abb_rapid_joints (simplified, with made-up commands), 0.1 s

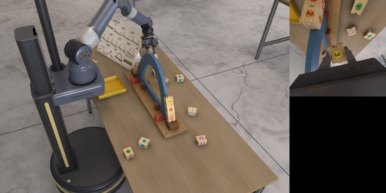R joints -25 60 69 -31 69 107, 550 105 205, -1 -54 -84, 91 34 -23, 43. Torso joints 588. Base. Camera -76 -1231 1170, 29 68 -67, 92 -39 1
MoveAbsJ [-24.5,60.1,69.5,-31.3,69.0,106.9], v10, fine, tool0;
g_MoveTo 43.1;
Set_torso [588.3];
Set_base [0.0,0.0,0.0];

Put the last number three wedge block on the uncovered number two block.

MoveAbsJ [-33.3,60.3,70.7,-36.0,78.8,127.9], v400, fine, tool0;
g_MoveTo 33.5;
Set_base [0.0,0.2,0.0];
